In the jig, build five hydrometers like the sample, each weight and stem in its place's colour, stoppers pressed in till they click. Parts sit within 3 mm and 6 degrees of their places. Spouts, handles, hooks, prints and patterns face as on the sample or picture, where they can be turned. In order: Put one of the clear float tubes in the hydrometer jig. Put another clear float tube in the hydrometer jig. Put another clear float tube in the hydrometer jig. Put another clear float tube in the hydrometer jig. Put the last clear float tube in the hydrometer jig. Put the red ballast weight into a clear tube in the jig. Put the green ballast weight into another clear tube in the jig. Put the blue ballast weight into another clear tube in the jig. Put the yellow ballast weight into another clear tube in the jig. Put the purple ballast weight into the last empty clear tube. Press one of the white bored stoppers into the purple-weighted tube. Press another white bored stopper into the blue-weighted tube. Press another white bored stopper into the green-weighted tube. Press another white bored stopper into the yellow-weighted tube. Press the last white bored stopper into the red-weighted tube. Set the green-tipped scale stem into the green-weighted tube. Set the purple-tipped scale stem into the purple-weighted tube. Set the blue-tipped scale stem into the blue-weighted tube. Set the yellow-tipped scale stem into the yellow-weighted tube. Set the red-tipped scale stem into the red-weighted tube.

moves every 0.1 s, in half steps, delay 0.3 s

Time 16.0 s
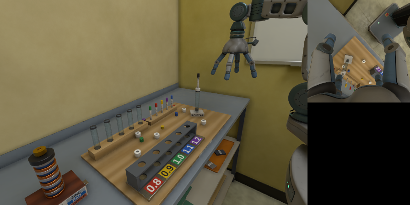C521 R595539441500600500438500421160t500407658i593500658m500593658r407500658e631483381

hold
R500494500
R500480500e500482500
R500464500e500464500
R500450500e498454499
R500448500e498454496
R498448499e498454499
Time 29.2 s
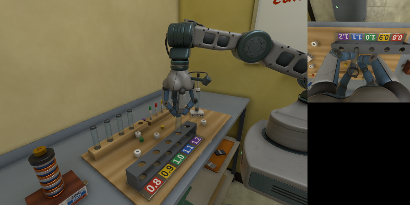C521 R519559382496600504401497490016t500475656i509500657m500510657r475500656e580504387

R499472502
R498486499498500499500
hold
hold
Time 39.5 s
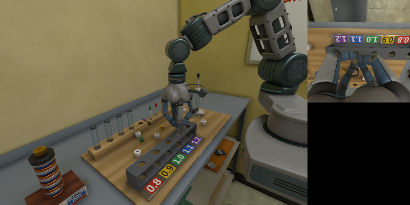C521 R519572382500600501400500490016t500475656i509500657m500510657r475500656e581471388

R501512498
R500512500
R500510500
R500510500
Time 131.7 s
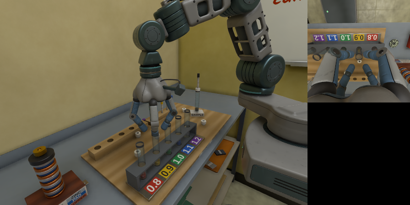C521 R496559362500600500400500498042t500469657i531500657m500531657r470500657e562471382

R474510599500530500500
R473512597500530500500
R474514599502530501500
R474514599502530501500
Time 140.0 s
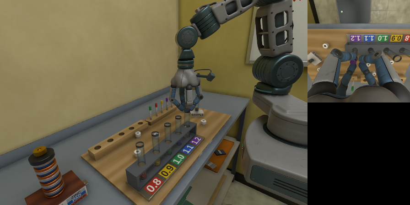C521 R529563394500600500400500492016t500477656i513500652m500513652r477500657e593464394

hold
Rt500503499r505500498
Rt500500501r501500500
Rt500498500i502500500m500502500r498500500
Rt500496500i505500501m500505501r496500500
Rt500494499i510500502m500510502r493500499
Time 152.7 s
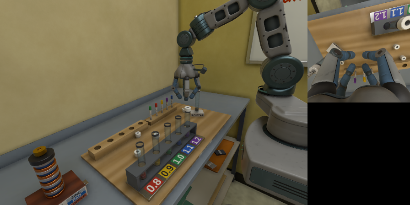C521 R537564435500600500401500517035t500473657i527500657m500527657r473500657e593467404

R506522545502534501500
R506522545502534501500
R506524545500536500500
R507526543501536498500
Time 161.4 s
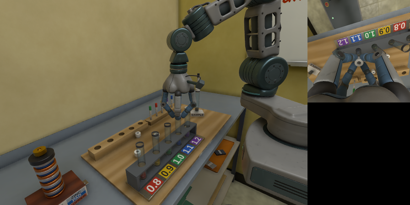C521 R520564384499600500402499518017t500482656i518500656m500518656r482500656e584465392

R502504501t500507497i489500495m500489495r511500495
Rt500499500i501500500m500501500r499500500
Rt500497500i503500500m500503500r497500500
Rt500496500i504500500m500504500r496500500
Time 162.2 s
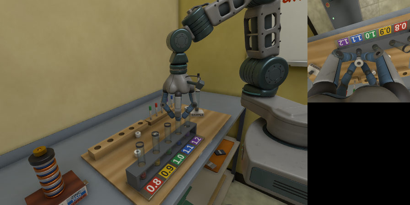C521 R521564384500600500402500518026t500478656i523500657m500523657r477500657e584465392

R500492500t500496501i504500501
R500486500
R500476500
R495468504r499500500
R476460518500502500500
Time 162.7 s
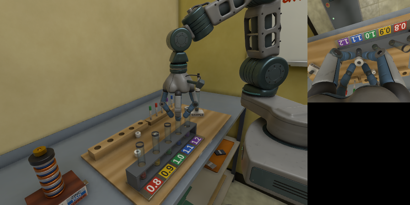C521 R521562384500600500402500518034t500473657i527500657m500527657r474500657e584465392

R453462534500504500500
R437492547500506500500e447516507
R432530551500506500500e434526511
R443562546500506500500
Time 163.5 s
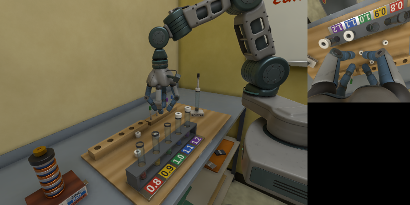C521 R502568398501600500403501524035t500473657i527500658m500527657r473500657e568470395

R489548509502504501500
R495524504
hold
hold
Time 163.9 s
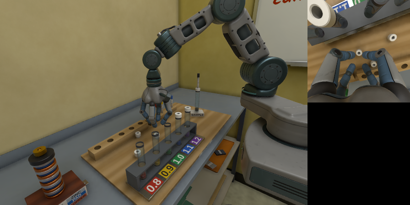C521 R498581401500600500403500526035t500473657i527500658m500527657r473500657e559476396

hold
hold
hold
hold
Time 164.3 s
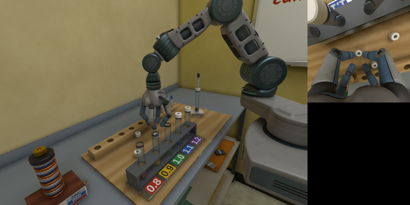C521 R498582401500600500404500526035t500473657i527500658m500527657r473500657e558476396

R501514498
R501528498
R500540500
R498546499
R500544500
R500534500i499500500
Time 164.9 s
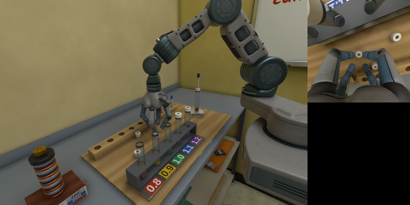C521 R498585401500600500404500526035t500473657i527500658m500527657r473500657e556478396

R502524501t500504498i493500497m500494498r506500498
R502516501t500502500i498500500m500498500r502500500
R500508500t500505498i492500497m500493497r508500497
Rt500509496i485500493m500486493r514500493
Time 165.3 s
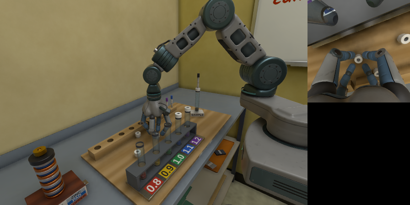C521 R498594401500600500404500526035t500473657i527500658m500527657r473500657e552481397

Rt500501500i497500500m500498500r502500500
Rt500502499i494500498m500496499r505500498
Rt500506497i488500494m500490496r512500495
Rt500516492i475500485m500476487r525500486
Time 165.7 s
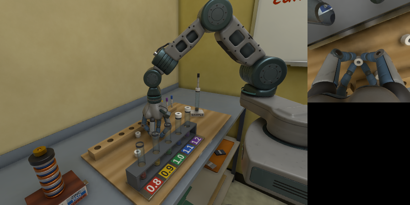C521 R498596401500600500404500526021t500479655i519500655m500519654r480500654e551482397

R500498500t500522487i466500475m500467477r535500476
R500488500i466500475
R501474498r534500476
R503454492500494500500
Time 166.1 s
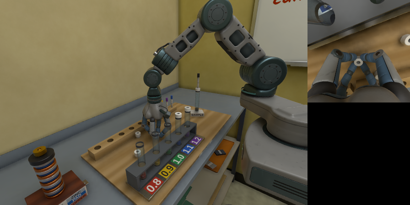C521 R498595401500600500404500526018t500481654i518500655m500518654r481500655e551482397

R505438486500488500500
R507418478498484499500
R511406473498482499500
R512404465500482500500
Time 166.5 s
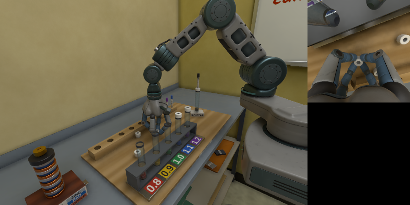C521 R499586399500600500403500522017t500481654i518500654m500518654r481500655e556477396

R517408454500482500500
R520418441501482498500
R525428430499482497500
R527440421498482499500
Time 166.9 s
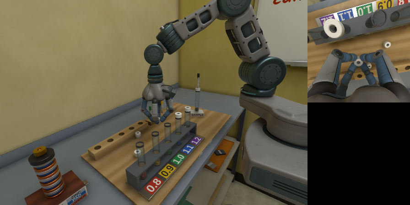C521 R501569393499600500401499511017t500481654i518500654m500518654r481500655e567470393

R527450421500482500500
R523466438501486498500
R515480460499492497500
R506490480498496499500
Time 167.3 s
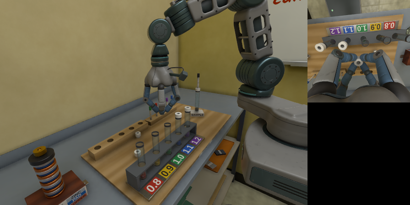C521 R507553376499600500400499496017t500481654i518500654m500518654r481500655e575466389

hold
R501500498
hold
hold
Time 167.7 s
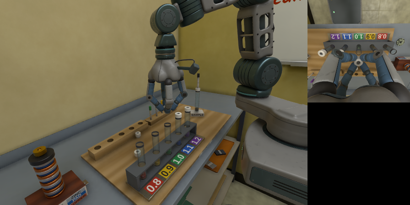C521 R509550371500600500400500492017t500481654i518500654m500518654r481500655e576465388

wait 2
R500520500
R500540500t500519489m500468477r534500475
R500548500
R502546501
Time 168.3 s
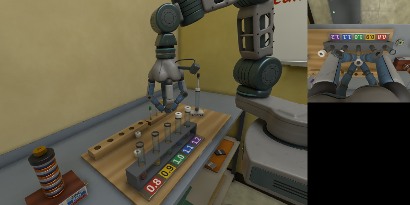C521 R509550371500600500400500492017t500481654i518500654m500518654r481500655e576465388

R502536501
R500526500e491510499
R500518500e496510499
R500516500
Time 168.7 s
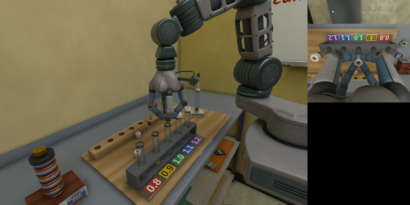C521 R509560371500600500400500492017t500481654i518500654m500518654r481500655e573466387

R500510500
hold
hold
R502514501
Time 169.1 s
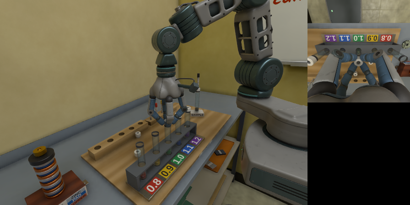C521 R509563371499600500400499492017t500481654i518500654m500517654r481500654e572467387

R502518501
R502520501t500521488i467500476r533500477
R502524501
hold
hold
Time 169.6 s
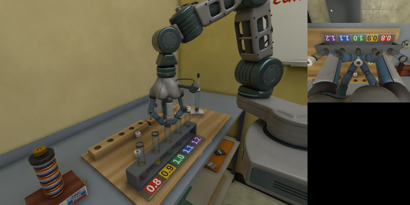C521 R509563370499600500400499492017t500481654i518500654m500517654r482500654e572467387

hold
R502512501t500516491i474500483m500475484r526500483
R502506501t500505497i491500495m500491495r509500495
R502504501t500499500i501500500m500501500r499500500
Rt500497500i503500500m500503500r497500500
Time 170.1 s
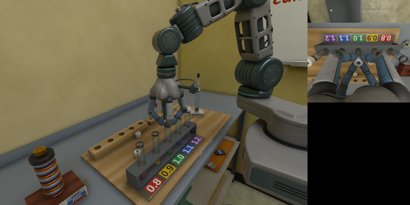C521 R509564370499600500400499492017t500481654i518500654m500517654r481500654e572467387

R502506501
hold
Rt500499500i501500500m500501500r499500500
hold
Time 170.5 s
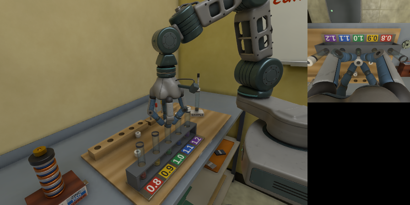C521 R509564371500600500400500492023t500478654i520500655m500520654r479500655e572468387

R500498500t500499501i503500501m500503501r498500501
R500494500t500496502i505500502m500505502r496500502
R500486500t500495502i506500502m500506502r494500502
R500476500t500495502i506500502m500506502r495500502
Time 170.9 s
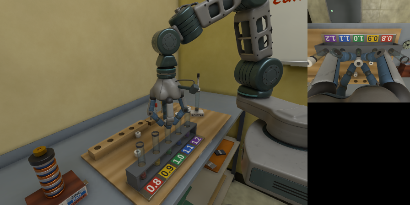C521 R509564371500600500400500492025t500477654i522500655m500522654r477500655e572468387

R497468501500498500500r496500501
R490466500500486500500t500498501m500503501
R483468500500472500500
R473474501500466500500t500503499i494500498m500495498r506500498
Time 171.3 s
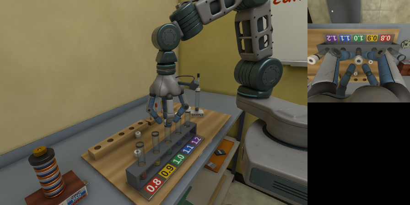C521 R509559371500600500400500491037t500472657i528500657m500528656r472500657e574467387

R464480503501464498500t500502500i499500500m500498500r502500500
R460488502501464498500t500505498i492500497m500492497r508500497
R458496501500466500500t500500501i501500501m500501501r499500501
R461508500500466500500t500503499i494500498m500495498r506500498
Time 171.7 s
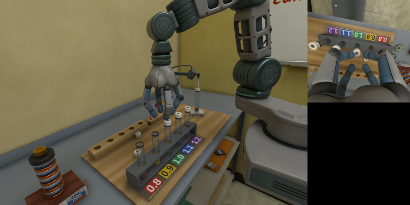C521 R504553371500600500405500469034t500473656i526500656m500526656r474500656e571467387

R463518501500466500500t500497501i503500502m500504502r496500502
R467526502499466502500t500498501m500503502
R472530503501466503500i504500502
R474532502502466501500r498500501
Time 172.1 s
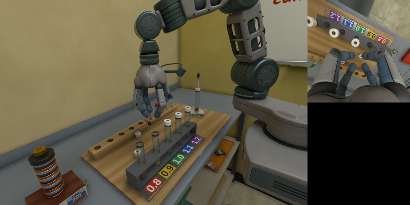C521 R495555371501600500416501445030t500475656i523500656m500524655r477500656e562469385

R476534500500466500500
R478536500500466500500i501500500
R480536501499466502500
R483536500499466502500e480518501
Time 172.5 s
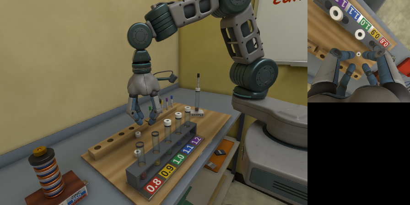C521 R489562372501600500433500426036t500472658i527500658m500527658r473500657e556472384

R482536502502466501500e479522498
R484538502502466501500
R481538499499466502500
R480538501499466502500
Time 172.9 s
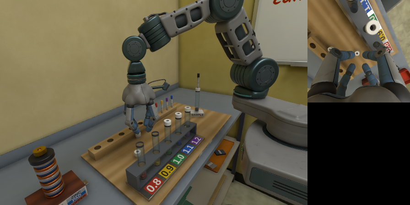C521 R485569372501600500454500411036t500472658i527500657m500527658r472500657e550476384

R482536502500466500500
R486534500500468500500
R486528500500474500500
R492516502502484501500
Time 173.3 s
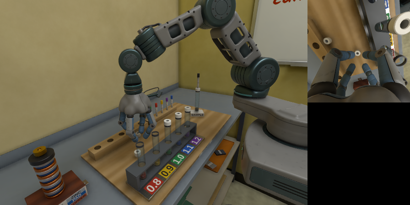C521 R481578372500600500478500402036t500472658i527500657m500527658r472500657e545480383

hold
R501500498499500502500
hold
hold
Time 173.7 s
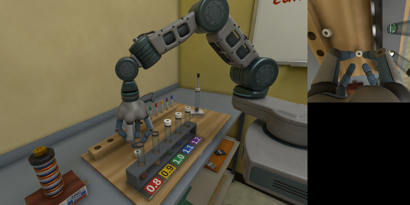C521 R479582372500600500491500400036t500472658i527500657m500527658r472500657e542482383

hold
hold
R500512500
R500528500
R500542500
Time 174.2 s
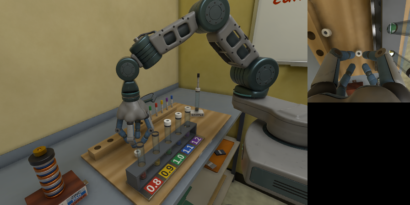C521 R479582372500600500491500400036t500472658i527500657m500527658r472500657e542482383

R502548501
R502542501
R500534500i499500500m500499500
R500524500t500505498i493500497m500493497r507500497
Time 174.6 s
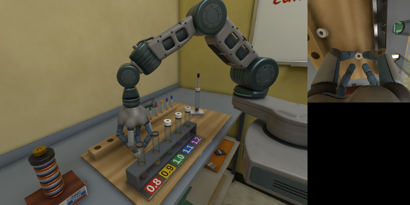C521 R479591372500600500491500400036t500472658i527500657m500527658r472500657e539485383

R500516500t500503500i498500500m500498500r502500500
R500508500t500505498i492500497m500492497r508500497
Rt500509496i486500494m500486494r514500494
Rt500501499i498500499m500498499r502500499
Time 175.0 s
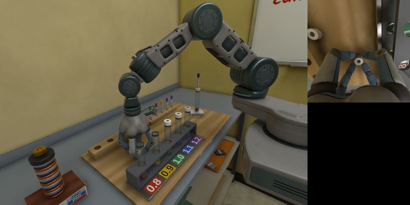C521 R479595372500600500491500400029t500475657i524500656m500524656r476500656e537488382

Rt500496503i506500503m500506503r495500503
Rt500499501i499500500m500499500r501500500
Rt500512495i481500491m500481491r519500491
Rt500524487i465500478m500465478r535500478
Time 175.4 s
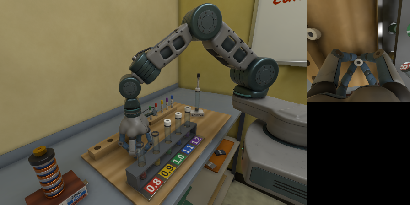C521 R479596372500600500491500400027t500476657i522500656m500522656r478500656e537488382

Rt500524485i464500474m500464474r536500474
R500498500m500466475
R500488500t500522487
R500474500m500466475
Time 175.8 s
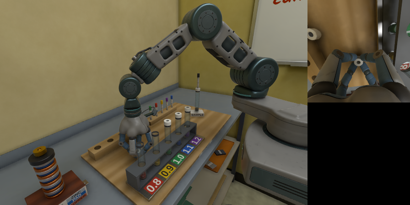C521 R479596372500600500491500400017t500481655i518500655m500517655r482500655e537488382

R504452498
R509432494
R511414491
R512410489501502498500
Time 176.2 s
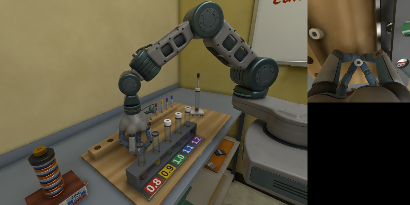C521 R480588372500600500491500400017t500481655i518500655m500517655r482500655e539485382

R511424491501510498500
R511442491501520498500
R511454491500530500500
R512460489500534500500
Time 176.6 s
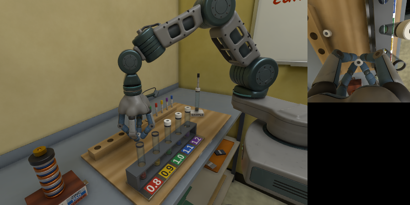C521 R482571370500600500486500401017t500481655i518500655m500517655r482500655e547477382

R516462487498536499500e522492503
R517462485498536499500
R522464486500536500500
R524468482500536500500
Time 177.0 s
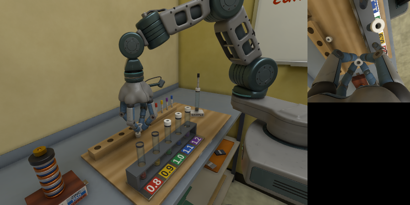C521 R485563367500600500465500406017t500481655i518500655m500517655r482500655e552474382

R526470479500536500500
R527472477499536497500
R527474477499536497500
R527478477500534500500
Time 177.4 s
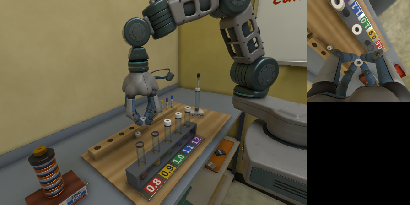C521 R490556364499600500441500419017t500481655i518500655m500517655r482500655e557471382

R529482479500532500500
R527486482500528500500
R515492488500516500500
hold
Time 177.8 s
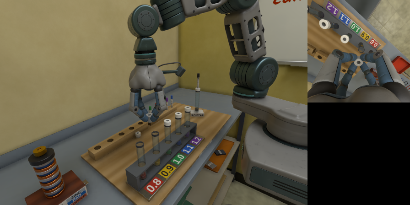C521 R497551358500600500421500439017t500481655i518500655m500517655r482500655e562469382

R500500500499500497500
Rt500521487
hold
hold
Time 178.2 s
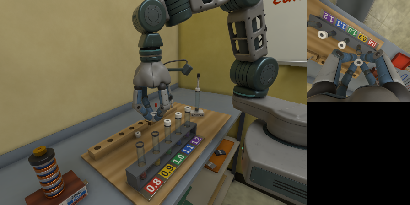C521 R498550357500600500418500443017t500481655i518500655m500517655r482500655e564468382

R500500500
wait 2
R500520500
R501540498
R501550498t500520488i465501474r535501474
R500546500
